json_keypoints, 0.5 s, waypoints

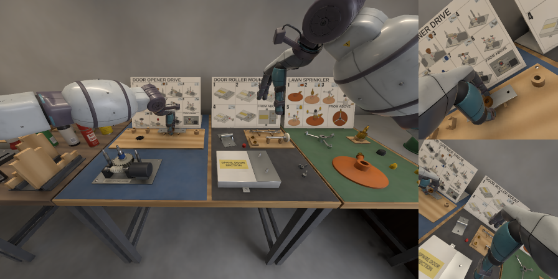R 730 -258 259, 0 0 -100, 100 0 0, 119, tips 21 -14 152, 30 130 154, 6 130 155. L 965 150 30, 4 0 -100, -100 6 -4, 20, tips 21 -28 153, 23 -83 155, 9 -54 86. Base. Head -5 34. Camera 265 -7 429, 82 -7 -57, -8 -100 0
{"right": {"points": [730.2, -257.8, 379.2, 660.8, -257.9, 259.2, 799.8, -257.8, 259.3], "thumb": [21.3, -13.6, 151.9], "index": [29.9, 129.6, 153.6], "middle": [5.8, 130.3, 154.5]}, "left": {"points": [960.6, 150.7, 149.9, 945.3, 151.5, 29.2, 984.8, 149.1, 30.7], "thumb": [21.4, -28.5, 153.3], "index": [22.9, -83.1, 154.9], "middle": [9.0, -54.0, 85.7]}, "base": [0.0, 0.0, 0.000], "head": [-0.079, 0.601]}

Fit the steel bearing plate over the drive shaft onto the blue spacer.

{"right": {"points": [730.3, -257.9, 379.3, 660.8, -257.9, 259.3, 799.8, -257.9, 259.3], "thumb": [21.2, -13.5, 151.9]}, "left": {"points": [921.2, 174.3, 207.4, 913.7, 174.3, 87.0, 938.4, 172.8, 88.0], "thumb": [23.3, -45.8, 149.7], "index": [25.5, -65.7, 150.2], "middle": [9.0, -55.2, 79.6]}, "base": [0.0, 0.2, 0.000], "head": [-0.082, 0.600]}
